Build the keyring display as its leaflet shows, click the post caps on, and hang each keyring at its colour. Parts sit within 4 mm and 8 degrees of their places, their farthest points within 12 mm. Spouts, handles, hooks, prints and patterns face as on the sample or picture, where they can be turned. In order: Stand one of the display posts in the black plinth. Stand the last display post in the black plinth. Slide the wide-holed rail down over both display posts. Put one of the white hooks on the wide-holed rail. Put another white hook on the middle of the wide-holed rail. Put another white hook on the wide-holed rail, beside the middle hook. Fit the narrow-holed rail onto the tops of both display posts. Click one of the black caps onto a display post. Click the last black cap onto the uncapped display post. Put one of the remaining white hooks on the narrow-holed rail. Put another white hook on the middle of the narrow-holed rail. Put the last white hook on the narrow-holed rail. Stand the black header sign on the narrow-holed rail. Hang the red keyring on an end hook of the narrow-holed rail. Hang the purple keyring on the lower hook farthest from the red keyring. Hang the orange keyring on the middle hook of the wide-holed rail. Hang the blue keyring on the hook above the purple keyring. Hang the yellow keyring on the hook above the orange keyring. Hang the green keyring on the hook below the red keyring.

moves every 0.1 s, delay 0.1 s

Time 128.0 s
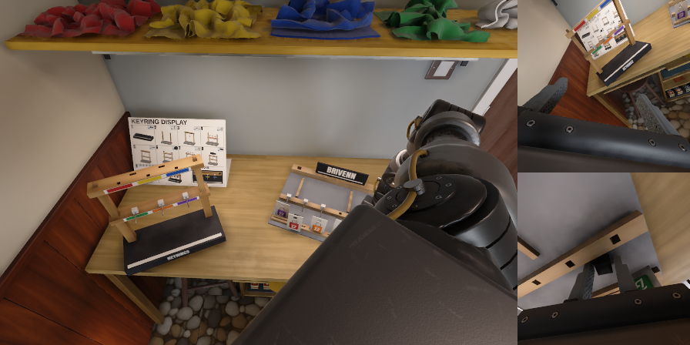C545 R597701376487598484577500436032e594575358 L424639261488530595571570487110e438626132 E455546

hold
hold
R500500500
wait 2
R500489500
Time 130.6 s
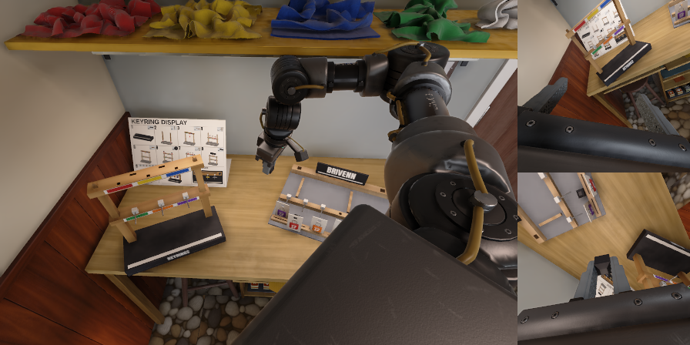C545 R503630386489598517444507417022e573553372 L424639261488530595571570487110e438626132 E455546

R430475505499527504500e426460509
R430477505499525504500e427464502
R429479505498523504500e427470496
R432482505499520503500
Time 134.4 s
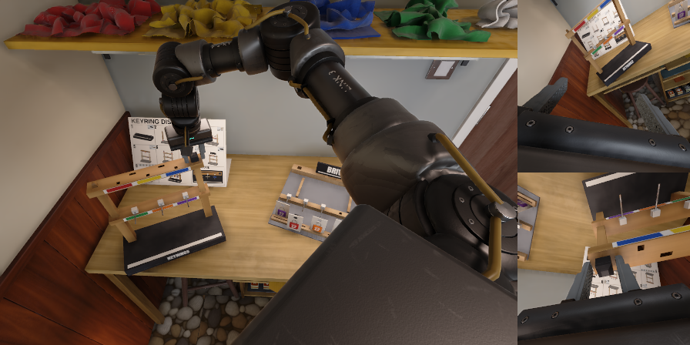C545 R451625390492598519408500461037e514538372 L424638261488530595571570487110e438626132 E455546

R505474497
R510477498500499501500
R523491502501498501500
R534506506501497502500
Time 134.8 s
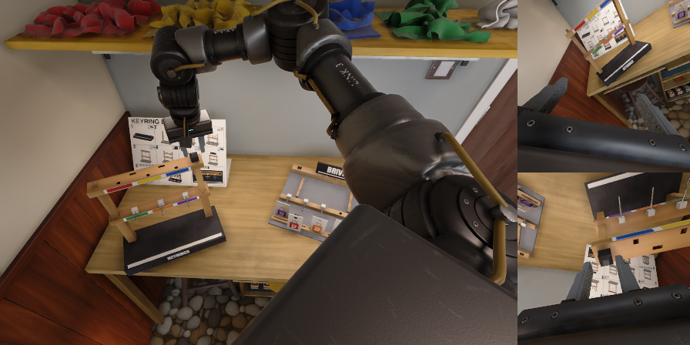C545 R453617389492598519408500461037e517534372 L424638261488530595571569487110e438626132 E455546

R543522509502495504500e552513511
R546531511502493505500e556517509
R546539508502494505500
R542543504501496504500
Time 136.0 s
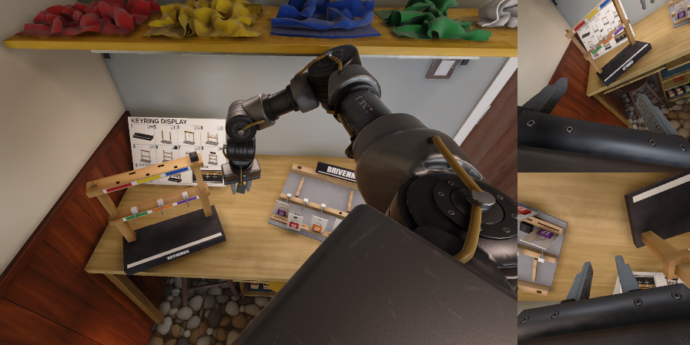C545 R483662388495599514404499473037e538559376 L424638261488530595571569487110e438626132 E455546

R494516498
hold
R499500500
hold
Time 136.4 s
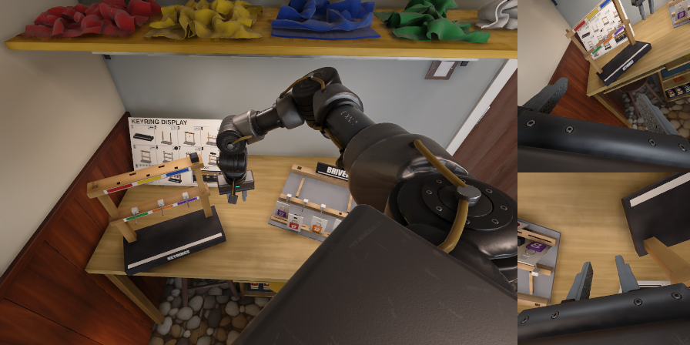C545 R480671387498599512402500478037e532567375 L424639261488530595571569487110e438626132 E455546

hold
hold
B501500500
B508500500
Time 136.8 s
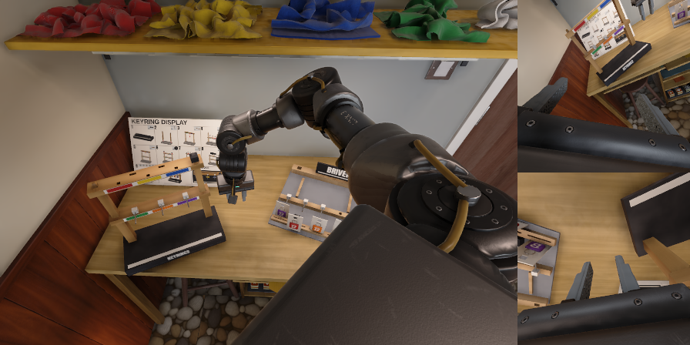C545 R480671387497599512403500478037e532567375 L424639261488530595571569487110e438626132 E455546

B519500500
B526500499
B521500499
hold
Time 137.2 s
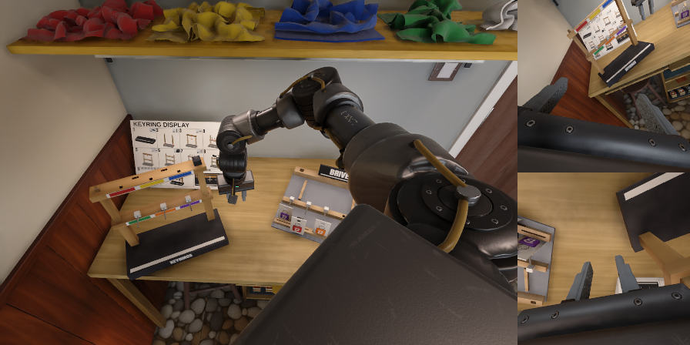C545 R480671388497599513403500478037e531567376 L423638262487530595571570488110e437626133 E455546

hold
hold
hold
hold
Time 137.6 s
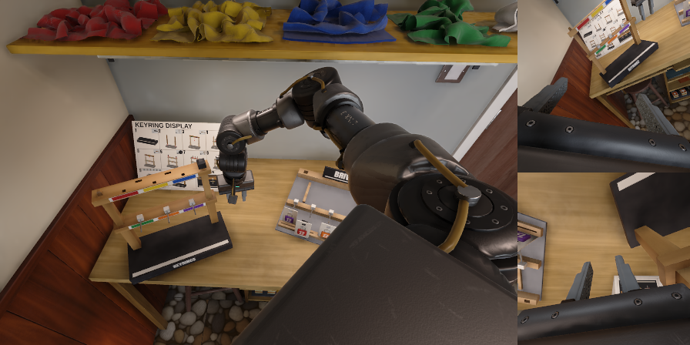C545 R480671387497599512403500478037e532567375 L424639261488530595571570487110e437626132 E455546

hold
hold
hold
hold
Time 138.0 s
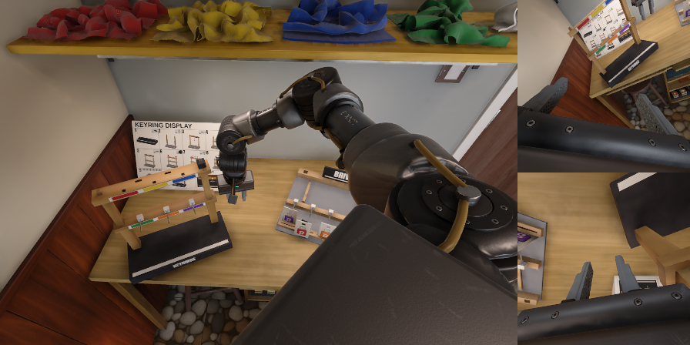C545 R481672387497599512403500478037e533567374 L424639261488530595571569487110e439626131 E455546

hold
hold
R506509498500499500500
R516516494500495501500
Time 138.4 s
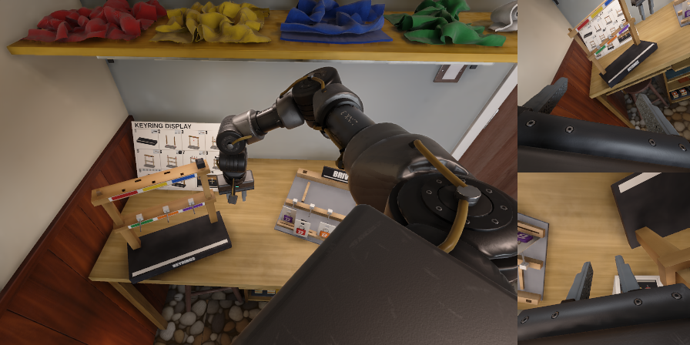C545 R480671387497599512403500478037e532567375 L424639261488530595571570487110e438626132 E455546

R527521491500486502500
R533521491500476504500
R535517493500469505500
R535511496501466506492e546497498
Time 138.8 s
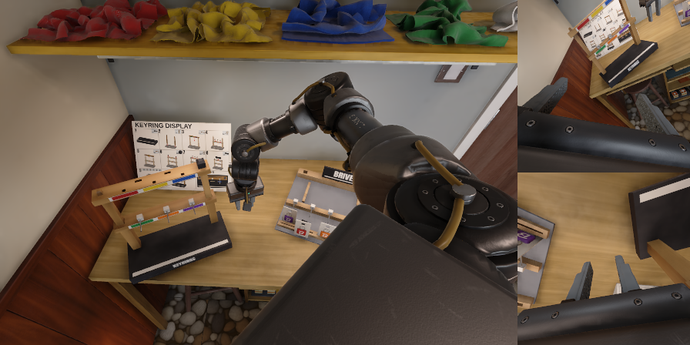C545 R488678385493599512407498462037e541570375 L424639261488530595571569487110e438626132 E455546

R532503500501464506500e544491497
R530497502502464506500e542488496
R529491505503464506500
R528489505503464505500
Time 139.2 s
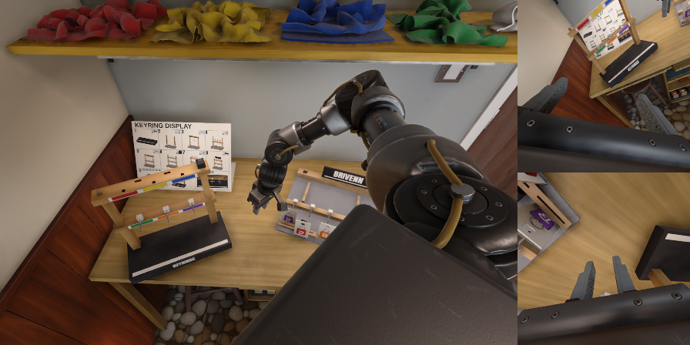C545 R501680384481598507434493425029e558568374 L424639261488530595571569487110e438626132 E455546

R527488506504464504500e534492492
R527490506504464503500
R527491506504464503500
R528492506504464502500
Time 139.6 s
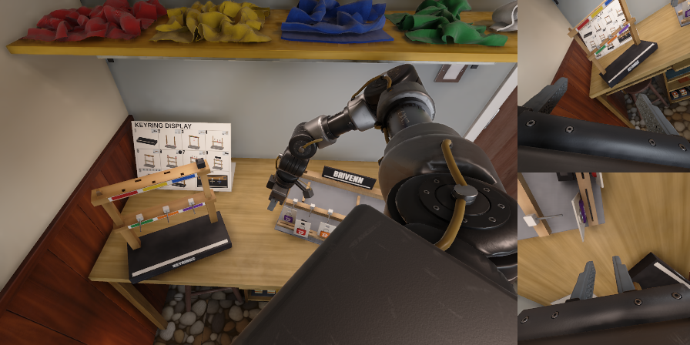C545 R511676386474596500476494403029e571564371 L424639261488530595571570487110e438626132 E455546

R530496504504464501500
R532500502504464499500
R533505501504464498500
R533509500504464498500e506505497
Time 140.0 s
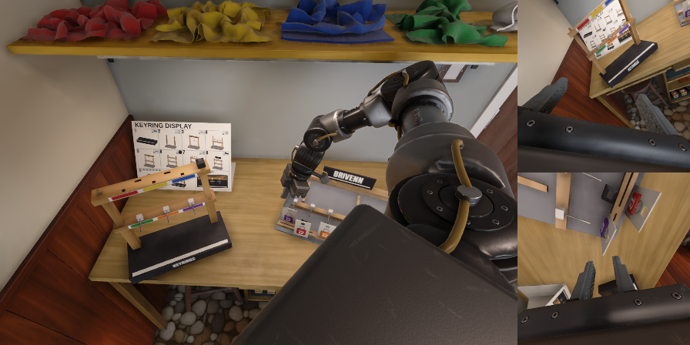C545 R523674388474596492524499403029e578562369 L424639261488530595571570487110e438626132 E455546

R533516497503464498500e502509498
R531523495503464497500e496513500
R525530493502466497500e488517502
R518534493501469497500e482520503
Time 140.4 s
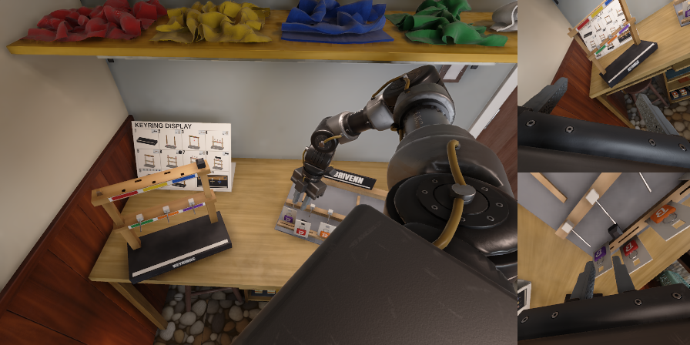C545 R535680387481597486566502425029e578564369 L424639261488530595571570487110e438626132 E455546

R510531493501477498500
R504525494501483499500
R501515496
R500506499500496500500
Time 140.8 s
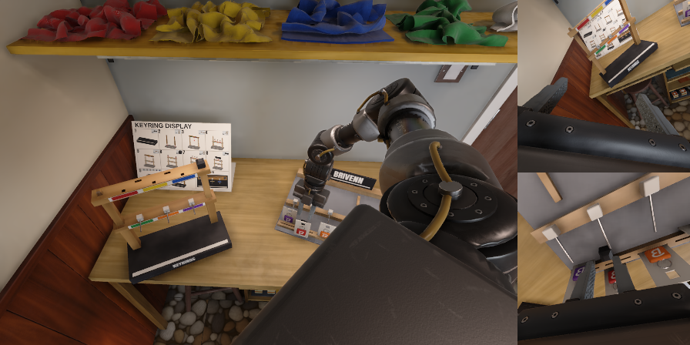C545 R541692384490598482587500451029e572572369 L424639261488530595571569487110e438626132 E455546

hold
hold
hold
R499505499
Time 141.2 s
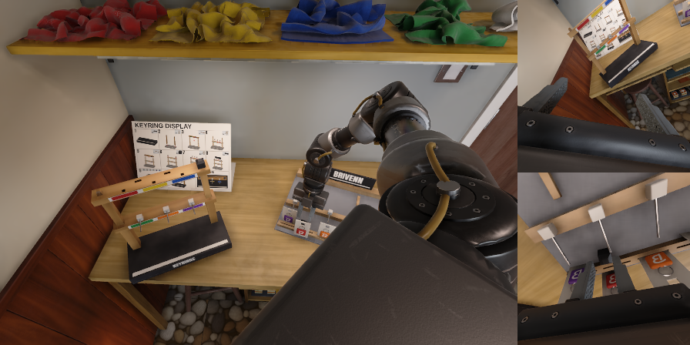C545 R541693384490598482589500454029e571573370 L424639261488530595571570487110e438626132 E455546

R500510497
R499514496500499500500
R499515497
R498515498
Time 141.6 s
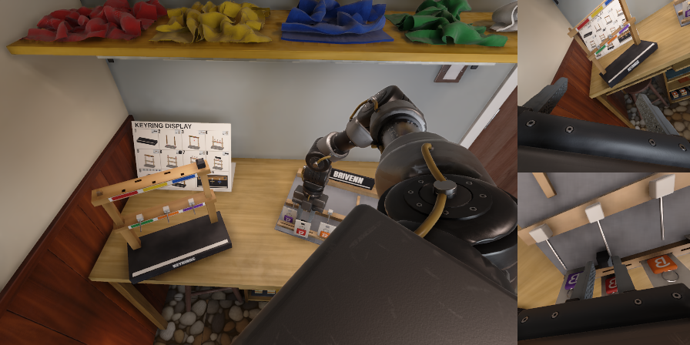C545 R540697383490598482589500454029e569575370 L424639261488530595571569487110e438626132 E455546

R499513497
R499508498
hold
hold
